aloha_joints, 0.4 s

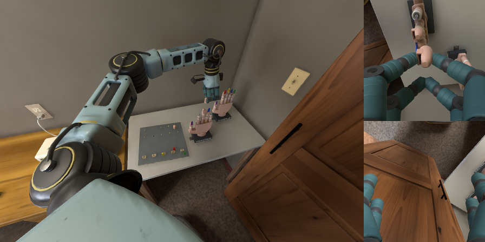R joints 161 26 -126 70 -34 115 126, 398 -189 605, 0 0 -100, 0 100 0, 112, tips 19 -66 131, 19 66 131, -19 66 131, -19 -66 131. L joints 105 40 -101 68 -77 86 73, 597 258 298, 10 -9 -99, 69 72 0, 12, tips 18 14 130, 19 -14 131, -19 -3 131, -19 6 130. Torso joints 711. Base. Head 39 46. Camera 117 52 652, 54 44 -72, 63 -78 0
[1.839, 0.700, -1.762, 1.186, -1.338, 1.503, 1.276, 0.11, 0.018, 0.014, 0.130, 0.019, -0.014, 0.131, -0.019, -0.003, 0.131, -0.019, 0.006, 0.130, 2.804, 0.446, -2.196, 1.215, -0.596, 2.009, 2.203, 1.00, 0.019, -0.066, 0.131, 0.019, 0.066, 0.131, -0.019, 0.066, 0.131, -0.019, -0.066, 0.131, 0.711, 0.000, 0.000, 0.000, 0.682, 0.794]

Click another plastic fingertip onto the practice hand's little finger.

[1.790, 0.576, -1.796, 1.070, -1.347, 1.424, 1.429, 0.00, 0.018, -0.007, 0.119, 0.019, 0.021, 0.108, -0.019, 0.030, 0.104, -0.019, -0.027, 0.106, 2.804, 0.445, -2.195, 1.211, -0.594, 2.012, 2.203, 1.00, 0.019, -0.066, 0.131, 0.019, 0.066, 0.131, -0.019, 0.066, 0.131, -0.019, -0.066, 0.131, 0.710, 0.000, 0.000, 0.000, 0.679, 0.794]
